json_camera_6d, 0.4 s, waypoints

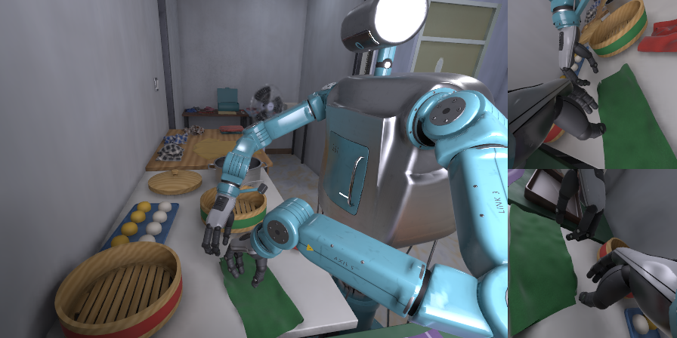R -89 207 662, -4 94 34, -44 29 -85, 31, tips 15 24 124, 21 70 125, 4 70 125. L -15 239 552, -4 93 35, 74 26 -62, 32, tips 15 -23 124, 21 -70 126, 4 -70 125. Base. Camera 1274, 3 -93 -36
{"right": {"position": [-0.089, 0.207, 0.662], "rotation": [0.897, 0.185, -0.401, -0.440, 0.289, -0.850], "gripper": 0.031, "thumb": [0.015, 0.024, 0.124], "index": [0.021, 0.070, 0.125], "middle": [0.004, 0.070, 0.125]}, "left": {"position": [-0.015, 0.239, 0.552], "rotation": [0.676, -0.238, 0.698, 0.736, 0.264, -0.623], "gripper": 0.032, "thumb": [0.015, -0.023, 0.124], "index": [0.021, -0.070, 0.126], "middle": [0.004, -0.070, 0.125]}, "base": [0.000, 0.000, 0.000]}

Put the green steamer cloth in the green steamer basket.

{"right": {"position": [-0.083, 0.208, 0.662], "rotation": [0.999, 0.032, 0.002, -0.009, 0.350, -0.937], "gripper": 0.032, "thumb": [0.014, 0.024, 0.124], "index": [0.021, 0.070, 0.125], "middle": [0.004, 0.070, 0.125]}, "left": {"position": [-0.008, 0.227, 0.593], "rotation": [0.805, -0.186, 0.564, 0.593, 0.303, -0.746], "gripper": 0.032, "thumb": [0.015, -0.023, 0.124], "index": [0.021, -0.070, 0.126], "middle": [0.004, -0.070, 0.125]}, "base": [0.000, 0.000, 0.000]}
